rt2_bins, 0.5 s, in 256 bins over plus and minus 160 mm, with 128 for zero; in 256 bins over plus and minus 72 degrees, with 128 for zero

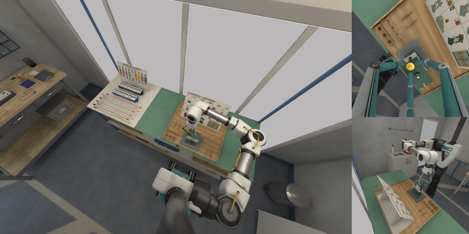R 416 73 207, 0 0 -100, 43 -90 0, 31, tips 0 -22 199, 19 11 199, -19 11 199. Base. Camera 37 22 1135, 43 20 -88, 42 -91 0

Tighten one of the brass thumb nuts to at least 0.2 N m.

0 128 127 127 129 128 230 209 128 128 128 128 128 128 128 128 128 128 128 128
